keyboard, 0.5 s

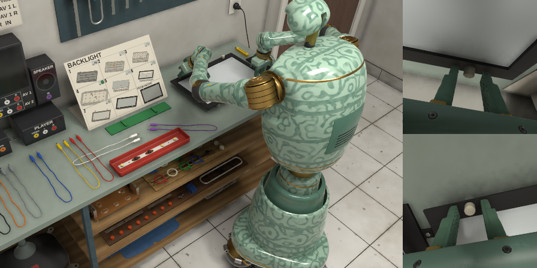R 362 1261 1830, 0 100 1, -74 0 -67, 33. L -12 1260 1820, -39 81 43, -74 -1 -67, 33. Base. Camera 1314, 4 67 74, 100 -6 0

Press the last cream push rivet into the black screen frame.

R> a30 r33 w32 i5 j4 L> d27 r34 s30 k4 l4
